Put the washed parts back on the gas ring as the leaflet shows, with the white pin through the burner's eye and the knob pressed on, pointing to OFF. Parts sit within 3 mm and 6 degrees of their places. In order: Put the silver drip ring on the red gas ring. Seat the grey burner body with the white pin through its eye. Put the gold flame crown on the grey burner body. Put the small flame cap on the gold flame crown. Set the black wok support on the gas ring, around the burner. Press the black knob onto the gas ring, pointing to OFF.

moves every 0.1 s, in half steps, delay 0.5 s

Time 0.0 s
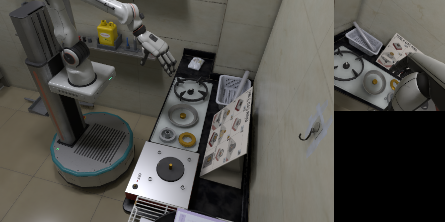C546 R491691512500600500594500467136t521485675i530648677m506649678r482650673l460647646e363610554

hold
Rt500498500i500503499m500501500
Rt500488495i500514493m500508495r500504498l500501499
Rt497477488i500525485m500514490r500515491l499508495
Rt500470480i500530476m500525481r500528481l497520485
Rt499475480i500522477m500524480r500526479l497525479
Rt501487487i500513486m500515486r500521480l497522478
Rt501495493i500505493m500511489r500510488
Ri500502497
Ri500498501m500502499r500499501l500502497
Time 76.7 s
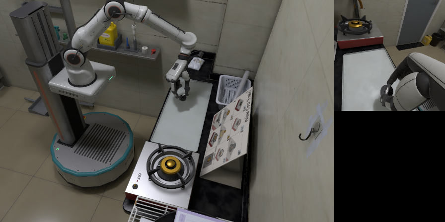C546 R525738508532591473420511441015t522543675i521595678m509564589r486561580l469559572e435630547

R459476405498488501500
R459476405498488501500
R461476407498488501500
R458476403498488501500
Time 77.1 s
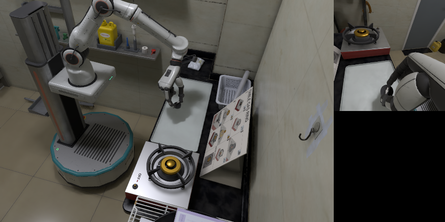C546 R516733488534591477426511433015t522543675i521595678m509564589r486561580l469559572e425623541

R458476403498488501500
R459476405496488501500t505548478
R461474407496488501500
R459474405498488501500
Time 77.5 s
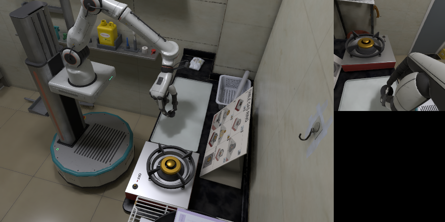C546 R508729467536591481433511426015t522543675i521595678m509564589r486561580l469559572e416619535

R458474403498488499500
R459476407498488499500
R459476405498488501500
R461476405498488501500
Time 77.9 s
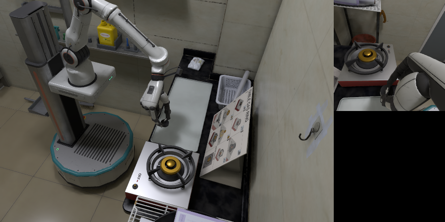C546 R499724447538591484441510420015t522543675i521595678m509564589r486561580l469559572e409617530

R461474407496488499500
R459474405496488499500
R459476407498488501500
R461478407498488501500
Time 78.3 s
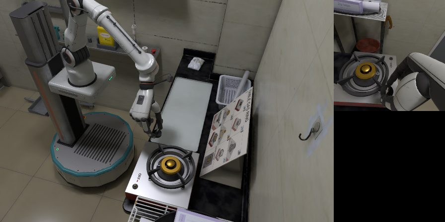C546 R490719426539591488450511414015t521543675i521595678m509564589r486561580l469559572e405617524

R461482407498488499500
R463494413498490499500
R467508422498490501500
R474528439498492501500
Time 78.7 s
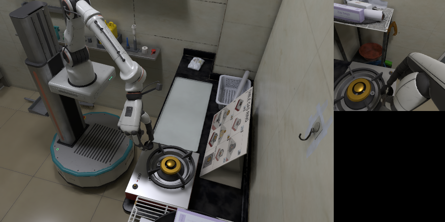C546 R482715406540591492459510410015t521543675i521595678m509564589r486561580l469559572e403619516

R480542456498494499500
R489550474
R495552487
R497552497
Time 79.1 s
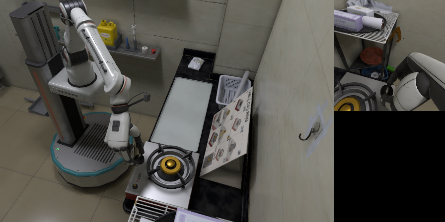C546 R474713386541591496467510406015t521543675i521595678m509564589r486561580l469559572e403624505

R498548501
R499540502
R499532504
R501516504
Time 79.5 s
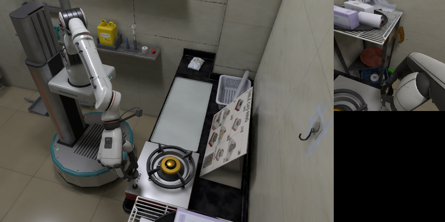C546 R470722377541591497472510405015t521543675i521595678m509564589r486561580l469559572e403629499

hold
hold
Rt504548479i510446474
hold
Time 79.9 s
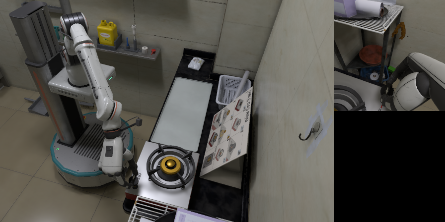C546 R470732377541591497471510405015t521543675i521595678m509564589r486561580l469559572e405632496

hold
hold
R499496504
hold
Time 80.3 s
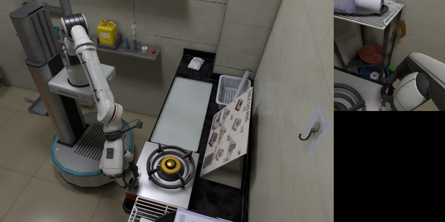C546 R470734377541591496471509405015t521543675i521595678m509564589r486561580l469559572e405632496

Rt510547479i509445473
hold
hold
R501508504498504501500
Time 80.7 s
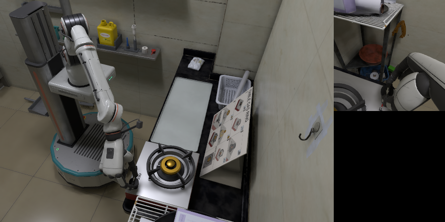C546 R470734377541591496471509405015t518544675i523595678m509564589r486561580l469559572e405632496

R502518506498508501500
R503524505498506501500
R501522504498504501500
R499524502
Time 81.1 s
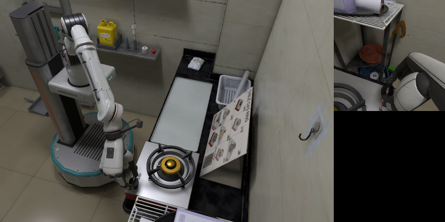C546 R470734377541591496471509405015t520543675i521595678m509564589r486561580l469559572e405632496

R499526502
R499528502
R499536504
R499546504t506550477i510448476
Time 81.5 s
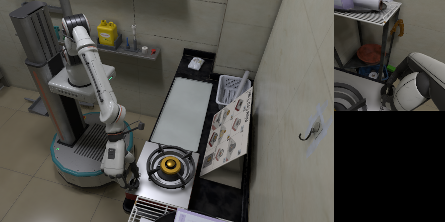C546 R471738377541591494467508406015t521543675i521595678m509564589r486561580l469559572e407633495

R501554504
R502552506
hold
hold
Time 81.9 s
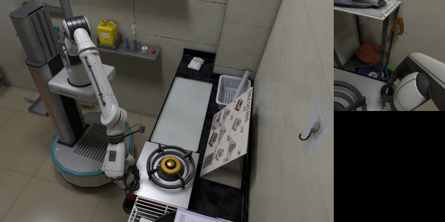C546 R471742377541591492467507406015t522543676i521594677m509564589r486561580l469559572e407634494

R502534506
R502518506
R502502506
R502490506
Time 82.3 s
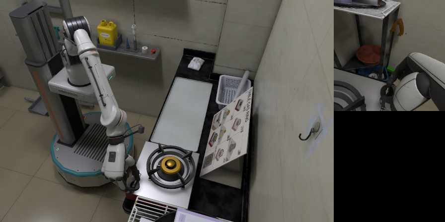C546 R471743377541591490467505406016t522540676i522592676m509564589r486561580l469559572e407634494

R502488506
hold
hold
Rt503528491i504473491
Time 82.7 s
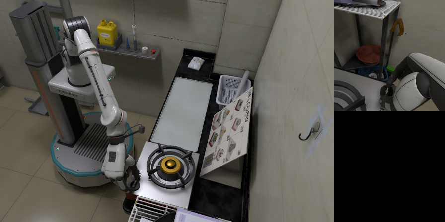C546 R471742377540591492466506406016t521541676i522593676m509564589r486561580l469559572e407634494

Rt501500500i500499500
Rt500499500i500501500
Rt500499500i500501500
Rt500498500i501500500
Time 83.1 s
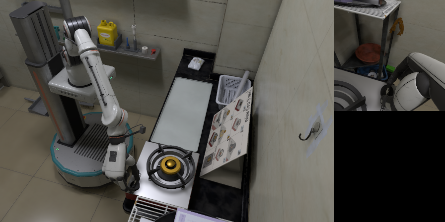C546 R471742377540591492466507406016t520542676i521593677m509564589r486561580l469559572e407634495

Rt500497500i501500500
Rt501490500i501507500m500498506r500499502l501498504
Rt501492500i500509500m500497510r500497509l500498504
Rm500497511r500499507l501497508
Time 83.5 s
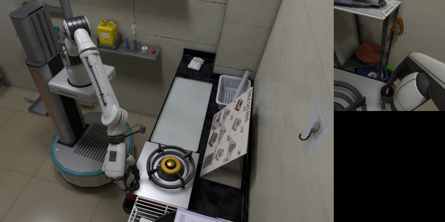C546 R471741377540591493466507406019t520540676i521597677m509564589r486561580l469559572e407634495

Ri500501500m500500509r500499504l500499505
R499490502i500497501m500501506r500500503l501500504
R499474502i500496501l501500502
R499456502m500500502r500500503l501500502
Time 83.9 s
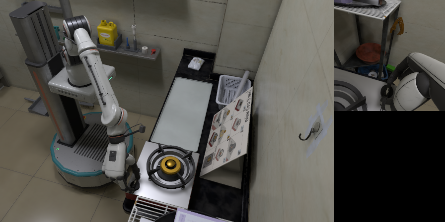C546 R471741378540591493467508406030t521532676i522603677m509562595r486559583l469558575e407634495

R499444502r500500503l500500502
R493438504r500500503l500500502
R484440508r500499502
R472448511r500499502l501499501
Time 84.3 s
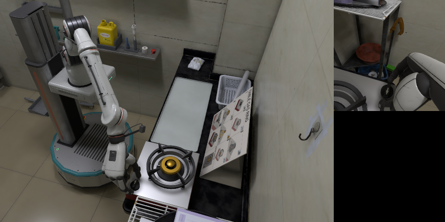C546 R471739377540591493466508406031t521530676i522604678m509562604r486558589l469556581e407633496

R461458516l501499501
R458468515
R464476514
R478484510
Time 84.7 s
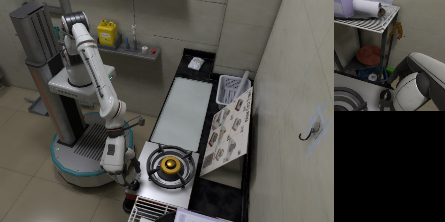C546 R470728378540591493466508406030t521530676i522602678m509561605r486558592l469556583e404629500

R489492507
R497498503
hold
hold
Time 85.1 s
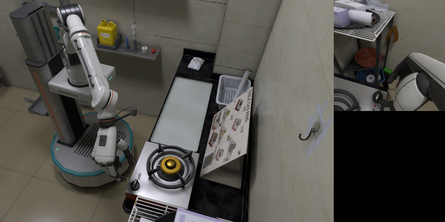C546 R461719381541591493466508406030t521530676i522602678m509561605r486557594l470555585e399624505

hold
hold
hold
hold
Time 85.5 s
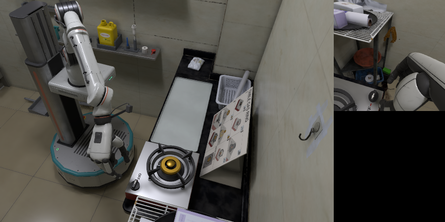C546 R460719381540591493467508406030t521530676i522602678m509561605r486557594l470555585e398623506

hold
hold
hold
hold
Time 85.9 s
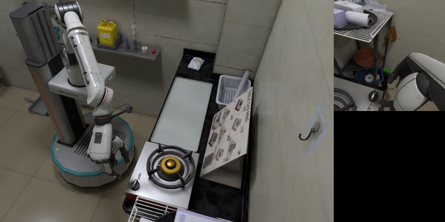C546 R460719381540591493467508406030t521530676i522602678m509561605r486557594l470555585e398623506

hold
hold
hold
hold
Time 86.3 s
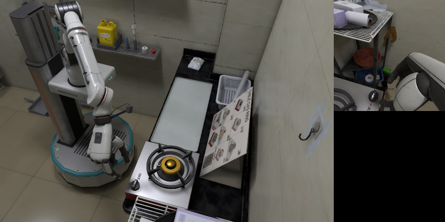C546 R460719381540591493467508406030t521530676i522602678m509561605r486557594l470555585e398623506

done
